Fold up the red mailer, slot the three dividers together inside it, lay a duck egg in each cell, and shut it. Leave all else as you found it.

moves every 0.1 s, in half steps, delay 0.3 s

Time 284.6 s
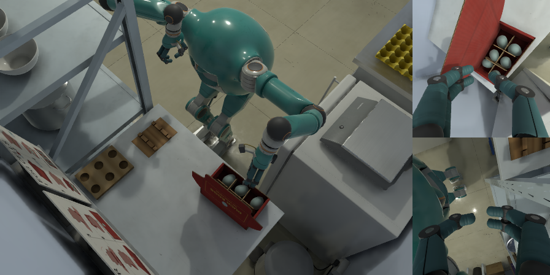C563 R477790489495600495415493448018t500482630i512516630m488517630e417748527 L547777353474591468521537590026t500522645i512478647m488479647e608770408

L449500517500504502500e479490491 B497516509
L449498519500504500500e477486490 B497516509
L449496521500504500500 B497517509
L447502519502504500500 B497517509
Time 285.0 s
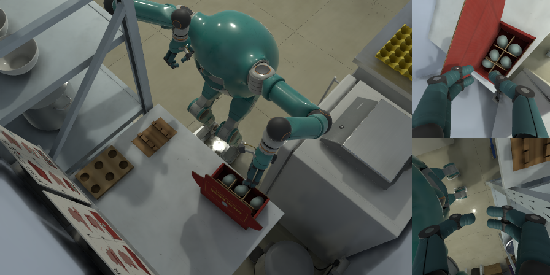C563 R484790483496600495416494446018t500482630i512516630m488517630e423748520 L547777353474591468520537590026t500522645i512478647m488479647e612769403

L449504517502504500500 B497517510
L449500519500504500500 B497517510
L449498519500504500500 B497517509
L451500519500504500500 B496517509
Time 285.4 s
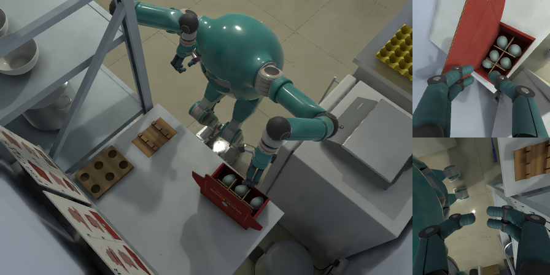C563 R492790478496600495418493443018t500482630i512516630m488517630e429748512 L547777353474591469521537591026t500522645i512478647m488479647e616767398

L451500517500504500500 B496516509
L453500517 B497516509
L451500517500504502500 B498516508
L453500515 B498515508
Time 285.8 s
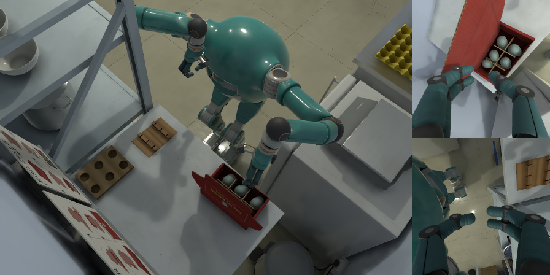C563 R499790473496600495419494441018t500482630i512516630m488517630e436748505 L547777353474592469521537591026t500522645i512478647m488479647e620765393

L457500515500504500500 B497514508
L457498517 B497514508
L457498517500504500500 B497514507
L461500513 B498513507
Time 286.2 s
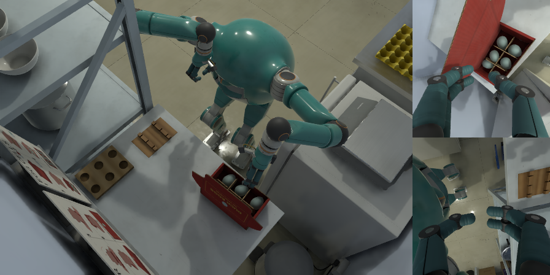C563 R507790468496600495421494439018t500482630i512516630m488517630e442748499 L547777353474591469521537591026t500522645i512478647m488479647e622764389

L463500512500502500500e476490496 B498512507
L465500512 B498511506
L467500512500502500500 B498511505
L471500510500504500500 B498510505
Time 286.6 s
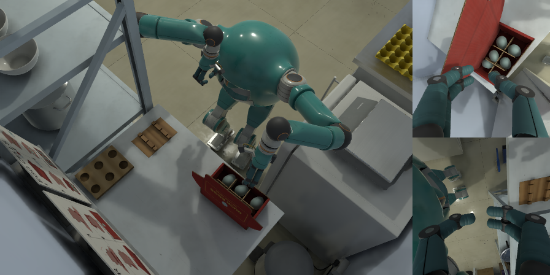C563 R513790464496600495422493437018t500482630i512516630m488517630e448748493 L547777353474591469521537591026t500522645i512478647m488479647e623763386

L473500508 B498509505
L475500508 B498508505
L477500511500502500500 B499507504
L479500509 B499506503
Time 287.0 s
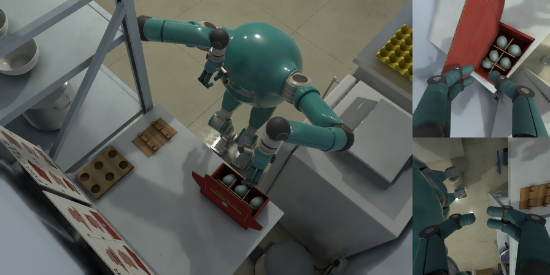C563 R518790461496600494423493436018t500482630i512516630m488517630e453748489 L547777353474591469521537591026t500522645i512478647m488479647e625761384

L484500505 B499506503
L488500503 B499505503
L492500503 B500503502
L492500503 B500502501
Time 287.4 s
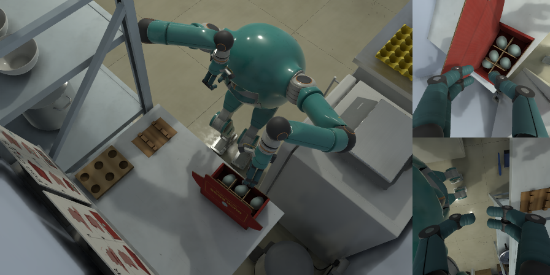C563 R522790459496600494424494435018t500482630i512516630m488517630e456748487 L547777353474591469521537591026t500522645i512478647m488479647e625761382

L492500501500502500500
hold
hold
hold
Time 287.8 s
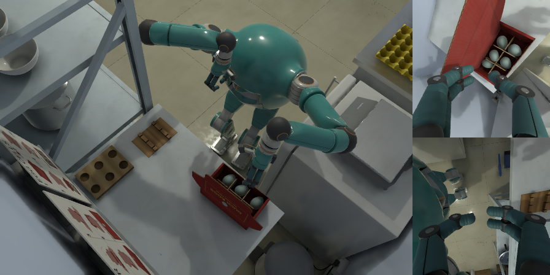C563 R524790458496600494425494435018t500482630i512516630m488517630e458748485 L547777353474591469520537591026t500522645i512478647m488479647e626760382

hold
Rt500497504i500504504m500504504
Rt500484513i500518514m500518514
Rt500465518i500539518m500539518
Rt500452511i500549511m500549511
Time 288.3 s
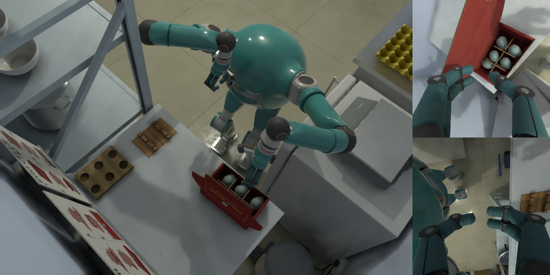C563 R524790458496600494425494435018t500482630i512517630m488517630e458748485 L546777353474591469521537591026t500522645i512478647m488479647e626761382

Ri500535503m500535503
Rt500479499
Rt500489498i500509498m500509498
hold
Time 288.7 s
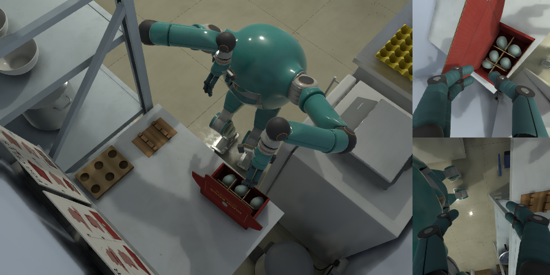C563 R524790458496600494425494435102t500441648i512560649m488560649e458748485 L546777353474591469521537591026t500522645i512478647m488479647e626761382

Rt500499499i500500499m500500499
R515494489498500500500t500510500i500489500m500490500 L498496496498502498500
R538486474494500500500t500512500i500488500m500489500 L495494492496504496500
R565478458492500499500t500511500i500489500m500489500 L489490485495508492500
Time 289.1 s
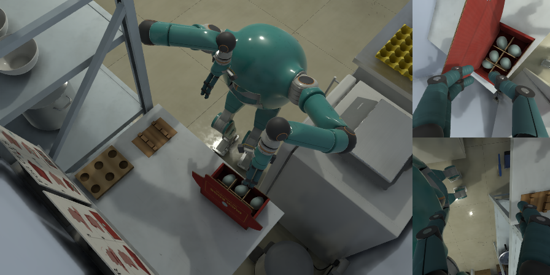C563 R524790458496600494425494435126t500425646i512573647m488573647e458748485 L546777353474591469521537591026t500522645i512478647m488479647e626761382

R588468442488502499500t500508499i500489499m500490499e578464449 L485486479491512489500
R585466421486502497500t500506500i500489500m500490500e581468451 L484484475489514487500
R568470406484500497500t500505500i500488500m500489500e571482455 L484484475491514487500
R521482395484500497500t500506500i500488500m500488500e536502466 L480486475491514485500
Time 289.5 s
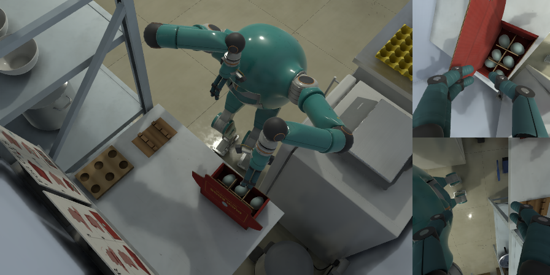C563 R534786451497599490425491435104t500438646i512559647m488560647e464745479 L545775350477592467527538588026t500522645i512478647m488479647e623760381

R471494390484500497500t500508500i500488500m500489500e497520482 L478490472491514485500
R437504390484500497500t500509500i500488500m500489500e473532490 L478492474491514485500
R423508393484500499500t500509500i500488500m500488500e466536494 L478494474491514485500
R419508394484500499500t500509500i500488500m500488500e468534496 L480496473491514487500
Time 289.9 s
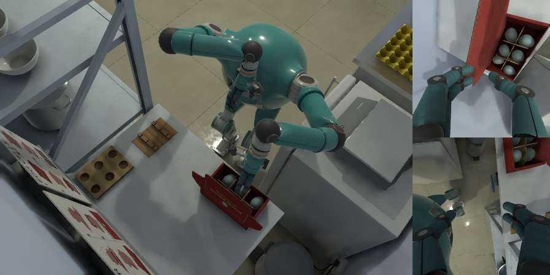C563 R544781430498598480424486437083t500445646i512544647m488546647e478741469 L541772345482591463540541582026t500522645i512478647m488479647e615757382

R421508397486502499500t500509500i500488500m500488500 L480498473491512487500
R423508399486502499500t500509500i500489500m500488500 L481500479493510487500
R421510397484500497500t500511500i500495500m500494500 L487502487495508492500
R421510397484500497500t500512500i500496500m500494500 L494502494496504496500
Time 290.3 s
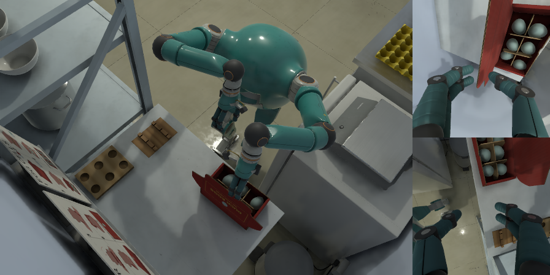C563 R528782407499595470423480439058t500456646i512530647m488533647e473748467 L537771339488590459553541574026t500522645i512478647m488479647e606755383

R423508397484500499500t500513500 L498500496
R437506416488500499500t500502499i500497499m500497499 L500500498
R456506443490500499500t500507497i500493498m500493498
R476504468t500502500i500499500m500499500
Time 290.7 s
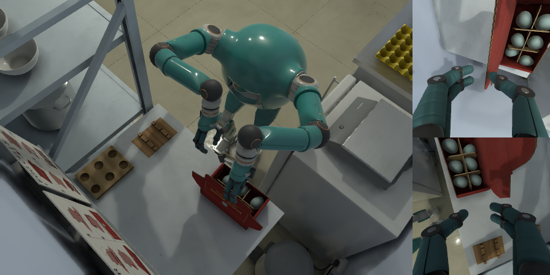C563 R510784384501592460422476442036t500469646i512523647m488523647e469756464 L534771336491589456558540570026t500522645i512478647m488479647e602755383

Rt500509498i500496499m500495499
Rt500514496i500492497m500492497
R500498500t500501501i500503501m500502501
Ri500505502
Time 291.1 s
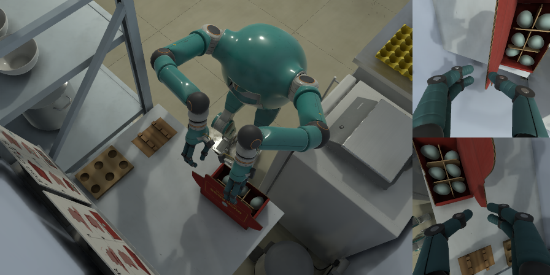C563 R502785373502589455422473443026t500476645i512519646m488519646e470760461 L534771336491589456558541570026t500522645i512478647m488479647e601755384

Rm500506502 Lt500498500i500501500m500502500
L500508502502502498500t500495500i500505500m500506500
L502520504504502496500
L502530502509502493500t500495500i500505500m500506500
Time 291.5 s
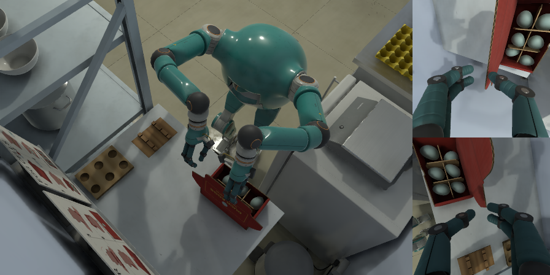C563 R502785373501589455422473444023t500480645i512519646m488519647e470760461 L534771336491589456558541570026t500522645i512478647m488479647e601755384

L500534500511500493500t500495500i500505500m500506500
L498528500511500493500t500495500i500505500m500506500
L498520500511500491500t500495500i500505500m500506500
L498510500t500495500i500505500m500506500
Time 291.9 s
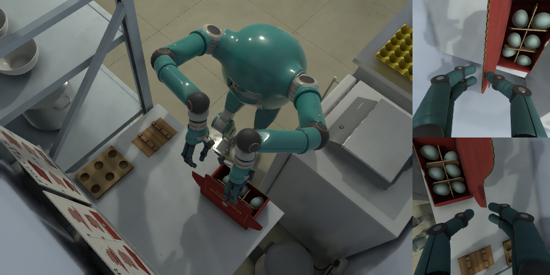C563 R502785373501589455422473444025t500478646i512520647m488521647e470759461 L535776336494592460561535571015t500516645i512484647m488486647e601756383

L500504500502500498500t500495500i500505500m500506499
Lt500500499i500505500m500502499
Lt500501500i500505500
Lt500497498i500501499m500504498
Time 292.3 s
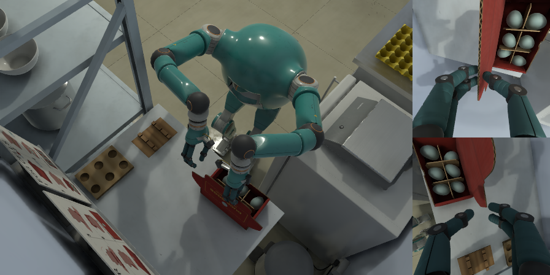C563 R502785373501589455422473444025t500478646i512521647m488521647e470759461 L534780337498594466562528573003t500510646i512489647m488492647e598757383

Lt500483492i500510494m500513494
L502502502492500505500t500472484i500519489m500522489
L506506506479500517500t500468479i500523486m500527485
L511508511470500526500t500470480i500523487
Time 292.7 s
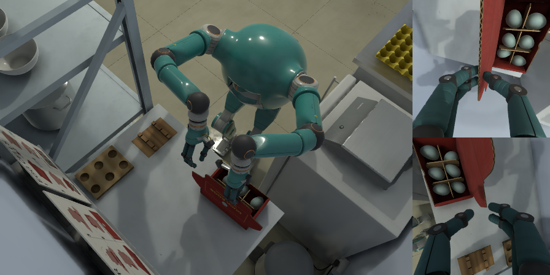C563 R502785373501589455422473444025t500478646i512521647m488521647e470759461 L535780337498594466562528573000t500510645i512493646m488492647e598757383

L515512515466500530500t500471481
L517516517464498532500m500528484
L517518519464498532500t500472482
L517522517466500530500
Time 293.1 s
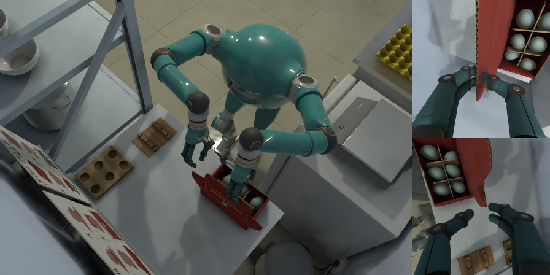C563 R502785373501589455422473444025t500478646i512521647m488521647e470759461 L536780338486586451557548567000t500506644i512493646m488492647e609760381

L513526513468500526500t500473483i500525486m500530483
L507524509479500519500
L502520500t500474484i500526485m500532481
L498518496
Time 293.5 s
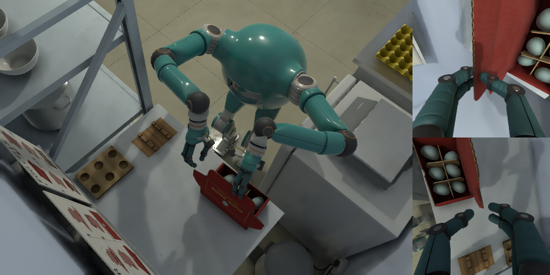C563 R502785373501589455422473444025t500478646i512521647m488521647e470760461 L539782342468564430543576550000t500505643i512492646m488491648e628765380

hold
hold
L500524498489498507500
L506530502479498519500
L508536505479500519500t500476484
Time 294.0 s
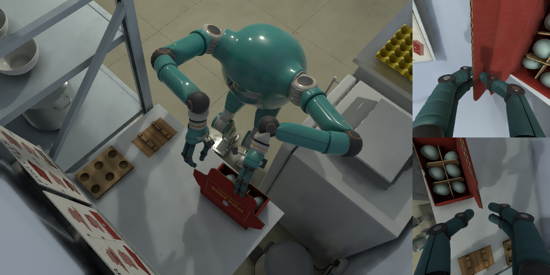C563 R502785373501589455422473444025t500478646i512521647m488521647e470760461 L540782343464556426538582544000t500505643i512492646m488490648e633767381

L506538502483500515500
L502542500489500511500t500474482i500525486m500530483
L500544498491500507500
L500542496494500506500
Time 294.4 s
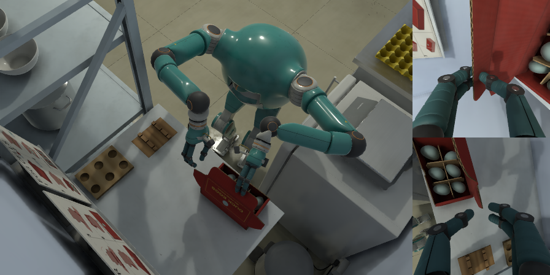C563 R502785373501589455422472444025t500478646i512521647m488521647e470760461 L541784345459542419528590533000t500504643i512492646m488490648e638770382

L498538496496498504500t500473481m500528485
L498536496498498502500e494504498
L496534494500500500500t500472480m500526486e498504498
L495530492500500500500
